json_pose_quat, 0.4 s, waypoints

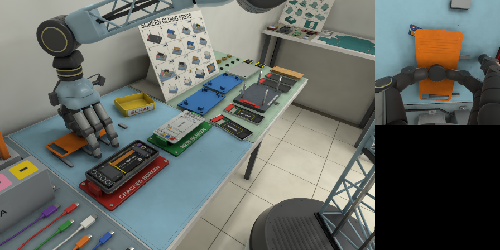R 951 -59 821, -6 5 -100, -77 63 8, 33, tips 0 -30 157, 30 95 176, 0 26 159, -30 95 176. Camera 740 554 1285, -12 -82 -56, -99 7 10
{"arm": {"position": [0.951, -0.059, 0.821], "rotation": [0.017, 0.429, -0.902, -0.035], "gripper": 0.033, "thumb": [0.000, -0.030, 0.157], "index": [0.030, 0.095, 0.176], "middle": [0.000, 0.026, 0.159], "ring": [-0.030, 0.095, 0.176]}}

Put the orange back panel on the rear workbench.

{"arm": {"position": [0.951, -0.059, 0.815], "gripper": 0.018, "thumb": [0.000, -0.024, 0.155], "middle": [0.000, 0.015, 0.155]}}
